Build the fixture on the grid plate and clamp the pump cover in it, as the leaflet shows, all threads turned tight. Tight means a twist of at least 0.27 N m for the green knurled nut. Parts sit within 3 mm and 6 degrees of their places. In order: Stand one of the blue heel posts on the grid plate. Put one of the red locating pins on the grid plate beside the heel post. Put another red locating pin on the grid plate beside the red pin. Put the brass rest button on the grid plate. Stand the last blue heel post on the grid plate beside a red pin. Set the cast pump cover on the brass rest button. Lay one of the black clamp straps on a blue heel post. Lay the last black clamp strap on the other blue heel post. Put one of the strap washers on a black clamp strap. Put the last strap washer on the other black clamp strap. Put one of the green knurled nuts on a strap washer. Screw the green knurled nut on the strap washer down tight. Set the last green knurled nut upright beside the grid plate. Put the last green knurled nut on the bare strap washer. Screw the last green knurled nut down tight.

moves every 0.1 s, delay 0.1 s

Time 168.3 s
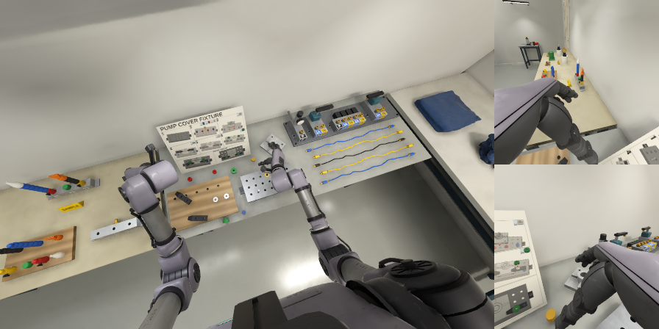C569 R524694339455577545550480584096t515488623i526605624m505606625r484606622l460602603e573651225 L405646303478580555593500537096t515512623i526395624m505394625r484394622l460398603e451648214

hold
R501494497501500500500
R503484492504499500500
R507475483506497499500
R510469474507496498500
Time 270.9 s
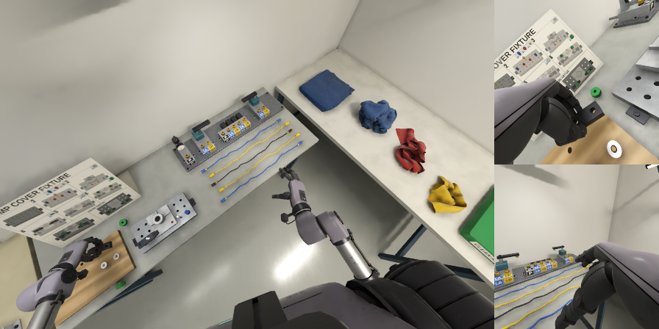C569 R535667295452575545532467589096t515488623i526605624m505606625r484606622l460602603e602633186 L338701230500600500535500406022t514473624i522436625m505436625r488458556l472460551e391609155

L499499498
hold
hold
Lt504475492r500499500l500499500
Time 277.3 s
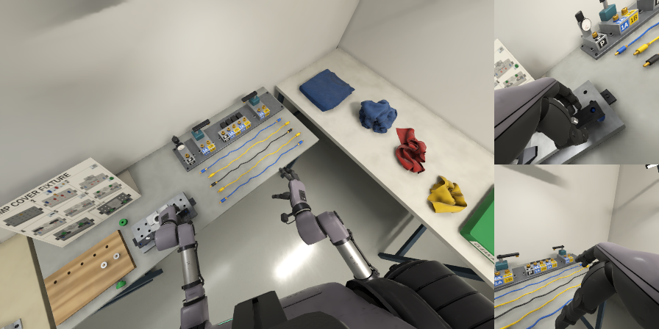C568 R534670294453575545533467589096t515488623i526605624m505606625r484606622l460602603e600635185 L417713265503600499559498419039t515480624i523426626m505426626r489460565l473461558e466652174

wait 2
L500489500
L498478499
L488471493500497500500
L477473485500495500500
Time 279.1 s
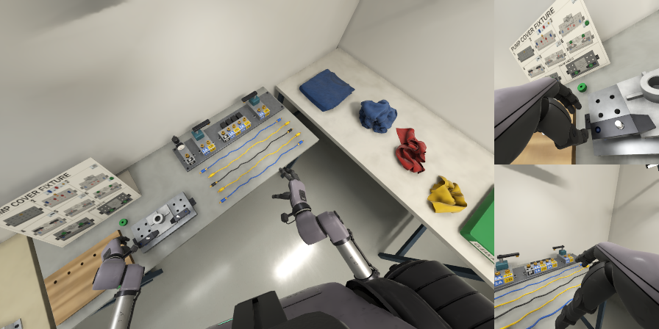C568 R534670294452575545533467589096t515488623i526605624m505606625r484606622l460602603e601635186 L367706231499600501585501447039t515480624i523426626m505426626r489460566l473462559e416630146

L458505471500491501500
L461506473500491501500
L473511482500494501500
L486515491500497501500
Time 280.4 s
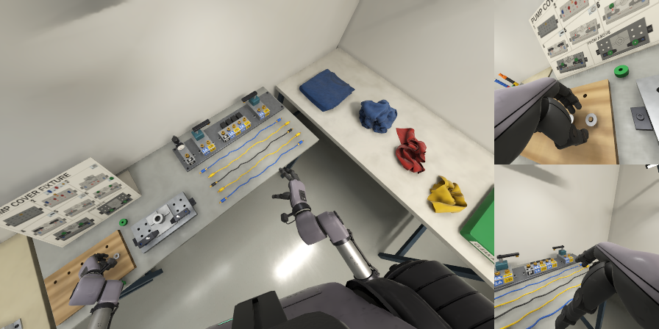C568 R534670294452575545533467589096t515488623i526605624m505606625r484606622l460602603e600635185 L345713217498600501592503461039t515480624i523426626m505426626r489460566l473462559e408625147

L503518510t500496500i499507499m500506499
L502516506i499506500
L501511502t500496500m500505500
Lt500497500i500504500m500504500
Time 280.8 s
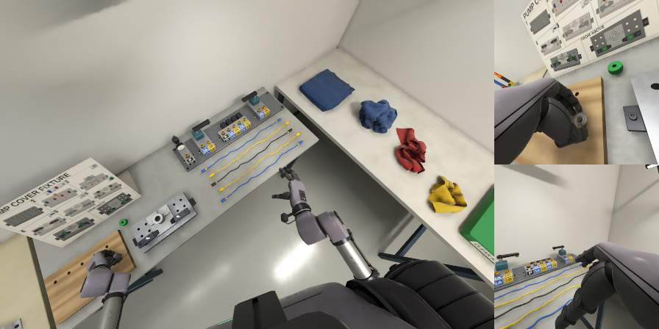C568 R534670294453575545533467589096t515488623i526605624m505606625r484606622l460602603e600635185 L346721220498600501592502461030t515477624i522432625m505432625r489460566l473462559e413632153

L499500500500500501500t500497500i499505500m500504500
L499499500t500497500i499505500m500505500
Lt500496500i500505500m500504500
Lt500501500i500500499m500505500
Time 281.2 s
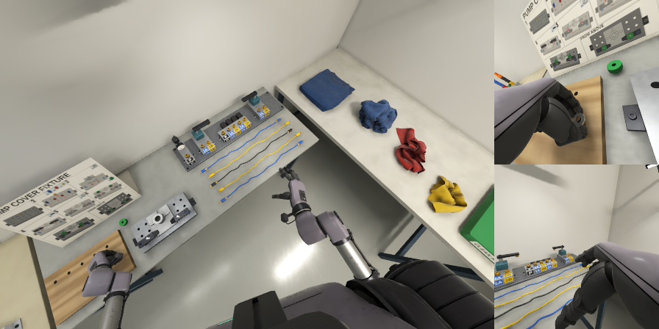C568 R534670294453575545533467589096t515488623i526605624m505606625r484606622l460602603e600635185 L346721220497600501592503461023t515474624i522436626m505436625r489460566l473462559e414633154

Lt501496499i500503499m500501499
Lt501490498i500505498m500503498r500500497l500500498
Lt501487497i499507499m500504498
Lt501490498i500505499m500503499r500500497l500500497
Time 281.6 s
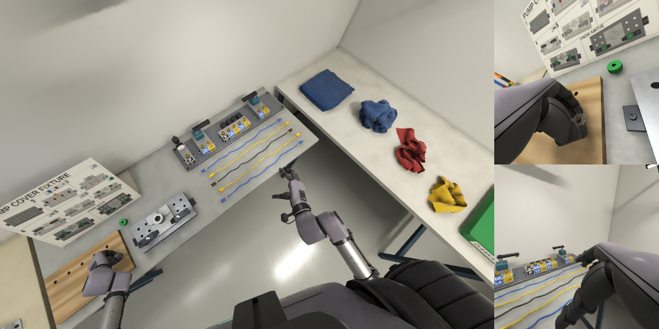C568 R534670294453575545533467589096t515488623i526605624m505606625r484606622l460602603e600635185 L346721220497600501592503461021t515473624i522437625m505437625r489460564l473462558e414633154

L501495500i500506499m500505499r500500497
L502485501m500505498r500500497l500500498
L511480506500504500500t501491498i499507498l500500498
L527481513500511500500t501490498r500499497l500500498
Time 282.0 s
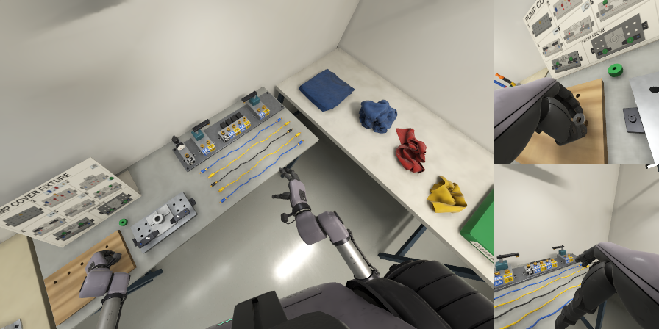C568 R534670294452575545533467589096t515488623i526605624m505606625r484606622l460602603e600635185 L347717221497600501592503461020t515473624i522437626m505437625r489460561l473462556e412631152

L538483519500515500500l500499498
L542484522500517500500t501488497m500505498r500499497l500499498
L541486522500517499500t501486497i499507498m500506498l500499498
L541486522500516499500r500499498l500499498
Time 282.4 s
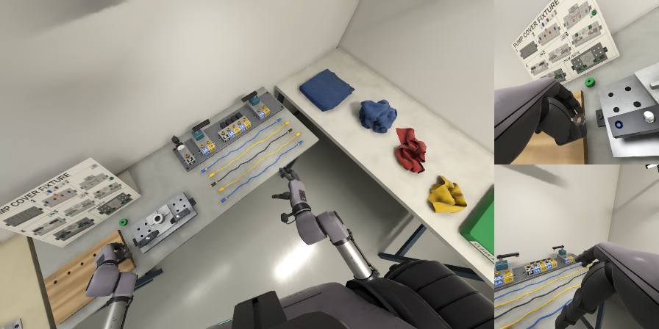C568 R534670294453575545533467589096t515488623i526605624m505606625r484606622l460602603e600635185 L363709229497600502581504442020t514473624i522438626m505438625r488459558l473461553e414628146

L543486522500517500500
L541487521500516500500t502487496r500499499l500499499
L533493518500513499500
L520504511500508499500
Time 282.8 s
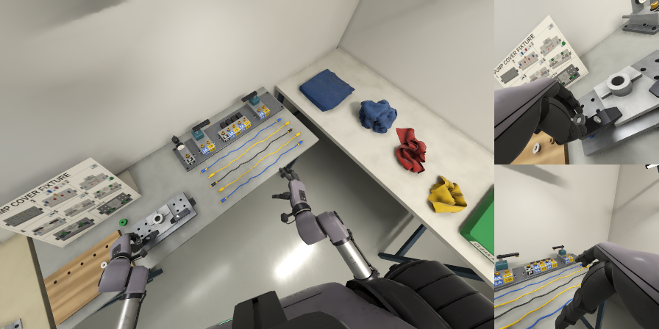C568 R534670294453575545533467589096t515488623i526605624m505606625r484606622l460602603e600635185 L380704238497600502565503424020t514472624i522438626m505437625r488458556l472460551e421631144

L510509506501505499500
hold
L500501500500500500500
hold
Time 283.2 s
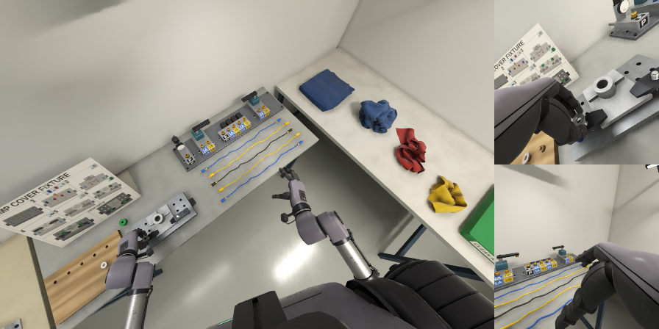C568 R534670294453575545533467589096t515488623i526605624m505606625r484606622l460602603e600635185 L384706240498600503560503420020t514472624i522438626m505437625r488458556l472460551e426635146

hold
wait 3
L500501501
L500502502
L500504501
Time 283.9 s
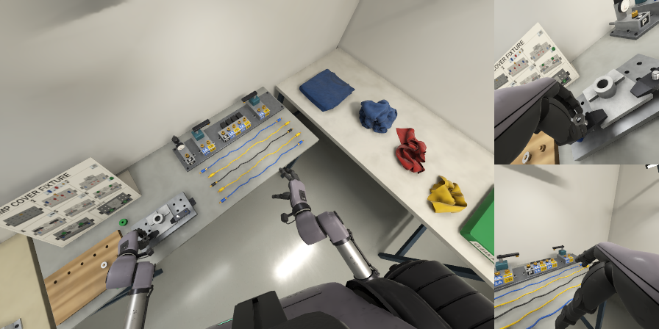C568 R534670294453575545533467589096t515488623i526605624m505606625r484606622l460602603e600635185 L384706240498600502561503421020t514472624i522438626m505437625r488458556l472460551e426635146

L500506500
L500507500
L500507500
hold
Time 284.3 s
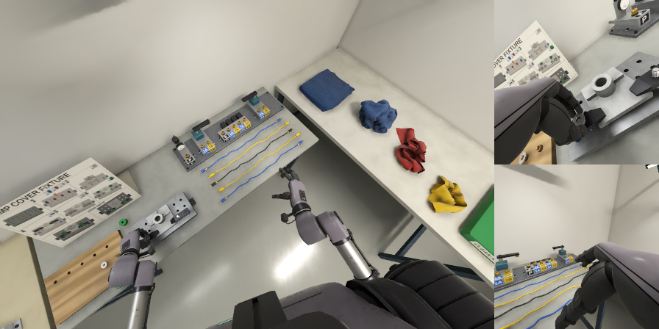C568 R534670294453575545533467589096t515488623i526605624m505606625r484606622l460602603e600635185 L384709240498600502561503421020t514472624i522438626m505437625r488458556l472460551e428636147

hold
hold
L500501500t501493499i500504499m500503499
L500502500t500501500i500501500m500501500
L500502500i500499500m500499500
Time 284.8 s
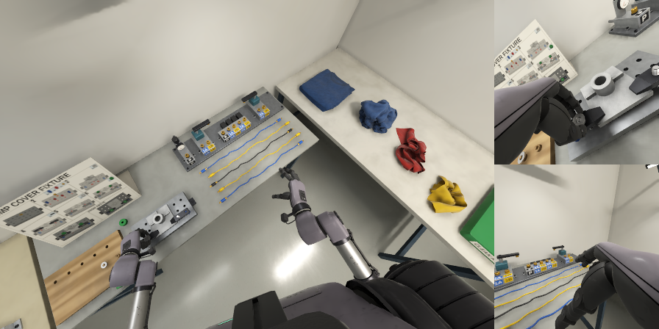C568 R534670294453575545533467589096t515488623i526605624m505606625r484606622l460602603e600635185 L384710240498600502561503421020t514473624i522438626m505437625r488458556l472460551e429637147

hold
Lt500500499i500498500m500498500
Lt500501500
Lt500505500i501495500m500495500
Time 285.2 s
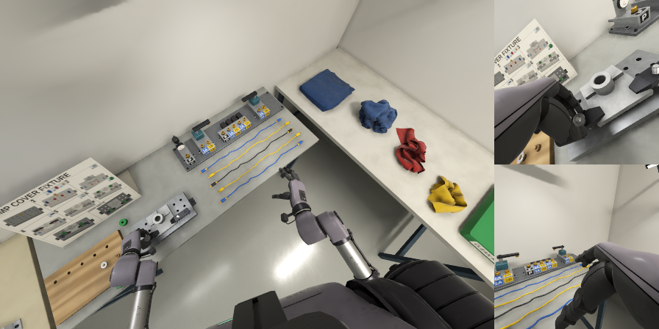C568 R534670294453575545533467589096t515488623i526605624m505606625r484606622l460602603e600635185 L384710240498600502561503421024t514475624i522436626m505436625r488458556l472460551e429637148

Lt501507501i501491500m500492500r500502505l500501504
Lt501505501r500503506
Lt501501500r500502507l500501504
Lr500500505l500501504
